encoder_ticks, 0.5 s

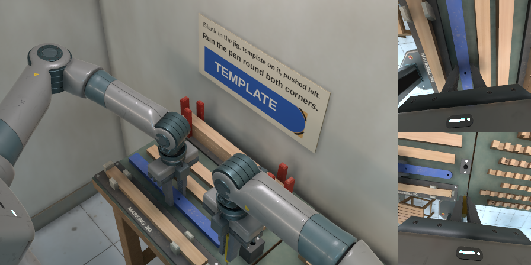R joints 95 26 -88 119 -83 92 -86, 480 -58 936, -2 0 -100, -1 -100 0, 12. L joints 93 43 -105 115 86 -78 -17, 540 204 820, 0 0 -100, 100 0 0, 33. Torso joints 632. Base. Camera 86 -416 1861, 46 52 -72, 75 -66 -1
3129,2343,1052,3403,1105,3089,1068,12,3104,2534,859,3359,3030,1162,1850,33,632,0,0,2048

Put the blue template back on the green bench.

3125,2343,1050,3404,1101,3087,1068,0,3094,2533,856,3357,3019,1168,1851,23,634,0,0,2048
